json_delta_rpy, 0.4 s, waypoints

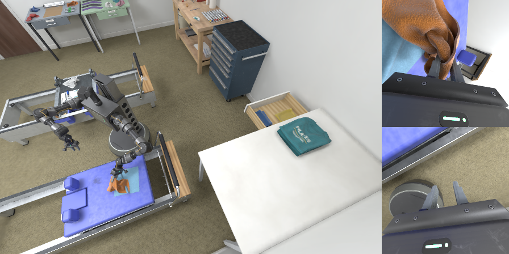R 485 -65 621, 14 0 -99, 64 -77 9, 37. L 517 443 533, 82 3 -57, 57 3 82, 23. Base. Camera 460 1312 2081, -46 -29 -84, -52 86 -2

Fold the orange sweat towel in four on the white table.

{"right": {"position": {"x": 0.0, "y": -0.1, "z": 0.0}}, "left": {"position": {"x": 0.0, "y": 0.2, "z": 2.0}, "rotation": {"roll": 0.1, "pitch": 0.0, "yaw": 0.0}, "grip": 0.11}, "base": {"forward": 0.3, "left": 0.0, "turn_left": 0.0}}
